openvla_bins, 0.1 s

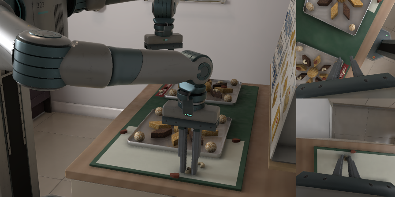R 101 173 981, 0 94 34, -94 -12 33, 17. L 54 -69 1439, 0 94 34, -97 9 -24, 34. Base. Camera 518, 0 -94 -34

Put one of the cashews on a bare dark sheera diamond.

125 116 136 128 138 132 29 128 128 128 128 128 128 68 128 128 128
